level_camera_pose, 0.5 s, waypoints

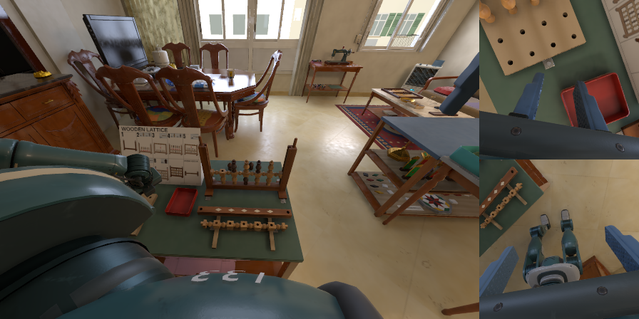R 305 72 156, 0 100 0, 86 0 -51, 110. L -360 499 382, -34 90 25, 61 1 79, 38. Base. Head 31 41. Camera 662, 0 65 76, 100 0 0
R576518289500600500586500449110 L410625346466590525561501579038 B500500500 E500500

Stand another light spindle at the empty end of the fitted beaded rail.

L373633331458590511527501596038
